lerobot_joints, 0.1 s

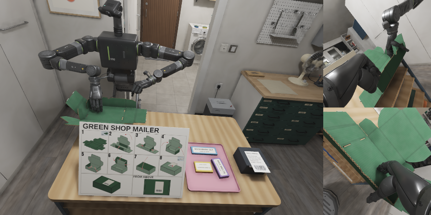R joints 87 33 -91 113 57 -77 69, 451 -54 886, -15 -4 -99, 96 25 -15, 93, tips 15 -7 125, 21 100 125, 4 102 125, -12 101 121, -28 100 105. L joints 85 81 -102 133 7 -7 70, 402 157 948, 38 -45 -81, -55 59 -59, 0, tips 21 -44 81, 17 -48 124, 6 -44 74, -10 -40 67, -22 -38 59. Torso joints 263. Base. Camera 1321 271 1564, -79 8 -61, 2 99 10
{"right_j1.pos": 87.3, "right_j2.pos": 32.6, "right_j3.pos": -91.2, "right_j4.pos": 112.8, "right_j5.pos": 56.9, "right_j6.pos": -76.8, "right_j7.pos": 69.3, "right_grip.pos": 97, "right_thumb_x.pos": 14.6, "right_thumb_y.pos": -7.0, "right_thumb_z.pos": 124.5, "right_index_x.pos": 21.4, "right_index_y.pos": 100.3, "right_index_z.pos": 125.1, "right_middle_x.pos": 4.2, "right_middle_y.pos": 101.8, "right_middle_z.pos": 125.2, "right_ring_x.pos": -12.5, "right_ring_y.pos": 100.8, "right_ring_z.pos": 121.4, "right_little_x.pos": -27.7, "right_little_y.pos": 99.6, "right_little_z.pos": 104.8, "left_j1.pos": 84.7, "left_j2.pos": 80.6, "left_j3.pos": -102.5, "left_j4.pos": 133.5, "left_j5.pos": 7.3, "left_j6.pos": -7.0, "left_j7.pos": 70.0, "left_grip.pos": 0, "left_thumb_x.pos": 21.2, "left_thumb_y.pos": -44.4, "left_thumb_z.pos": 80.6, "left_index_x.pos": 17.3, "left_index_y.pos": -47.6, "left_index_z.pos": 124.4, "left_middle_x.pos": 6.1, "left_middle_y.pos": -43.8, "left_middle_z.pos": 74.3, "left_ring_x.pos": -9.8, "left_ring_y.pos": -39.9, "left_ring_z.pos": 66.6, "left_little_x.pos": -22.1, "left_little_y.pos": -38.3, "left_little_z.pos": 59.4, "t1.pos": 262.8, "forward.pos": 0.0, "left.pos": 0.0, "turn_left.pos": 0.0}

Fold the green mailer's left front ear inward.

{"right_j1.pos": 86.5, "right_j2.pos": 32.2, "right_j3.pos": -91.7, "right_j4.pos": 111.3, "right_j5.pos": 59.2, "right_j6.pos": -76.9, "right_j7.pos": 68.2, "right_grip.pos": 81, "right_thumb_x.pos": 14.4, "right_thumb_y.pos": -5.5, "right_thumb_z.pos": 124.5, "right_index_x.pos": 21.4, "right_index_y.pos": 100.3, "right_index_z.pos": 125.1, "right_middle_x.pos": 4.5, "right_middle_y.pos": 89.2, "right_middle_z.pos": 127.3, "right_ring_x.pos": -12.5, "right_ring_y.pos": 100.6, "right_ring_z.pos": 121.4, "right_little_x.pos": -27.8, "right_little_y.pos": 100.2, "right_little_z.pos": 104.9, "left_j1.pos": 62.4, "left_j2.pos": 82.8, "left_j3.pos": -84.0, "left_j4.pos": 134.6, "left_j5.pos": -13.3, "left_j6.pos": -8.8, "left_j7.pos": 87.3, "left_grip.pos": 0, "left_thumb_x.pos": 20.6, "left_thumb_y.pos": -43.9, "left_thumb_z.pos": 80.6, "left_index_x.pos": 17.2, "left_index_y.pos": -47.6, "left_index_z.pos": 124.8, "left_middle_x.pos": 5.7, "left_middle_y.pos": -43.7, "left_middle_z.pos": 74.0, "left_ring_x.pos": -9.6, "left_ring_y.pos": -39.6, "left_ring_z.pos": 67.1, "left_little_x.pos": -22.1, "left_little_y.pos": -38.4, "left_little_z.pos": 59.4, "t1.pos": 262.3, "forward.pos": -0.2, "left.pos": 0.0, "turn_left.pos": 0.0}
